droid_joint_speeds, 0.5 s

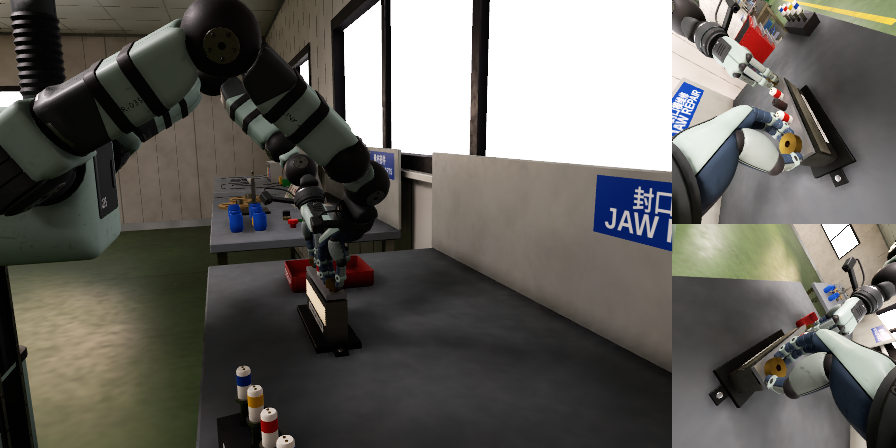R joints 124 14 17 89 -20 -44 -90, 497 -82 978, 1 1 -100, -23 97 1, 22, tips 13 23 104, 20 58 105, 5 56 105, -8 36 47. L joints 130 17 18 102 -13 -22 -73, 496 83 975, 0 1 -100, -23 97 1, 21, tips 11 -22 104, 20 -57 105, 5 -55 105, -8 -36 47. Torso joints 770. Base. Camera 320 -897 1231, 21 96 -18, 97 -22 -3

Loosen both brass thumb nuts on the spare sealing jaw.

[-0.43, -0.46, -0.06, -1.00, -0.53, -1.36, -0.88, 0.92, -0.001, -0.007, 0.002, 0.000, 0.003, 0.002, 0.000, 0.003, 0.001, 0.000, 0.000, 0.000, 0.22, -0.35, 0.28, 0.53, 1.01, 1.20, 2.08, 0.92, 0.000, -0.002, 0.000, 0.000, 0.002, 0.000, 0.000, 0.006, -0.003, 0.000, 0.000, 0.000, -0.001, 0.000, 0.000, 0.000]
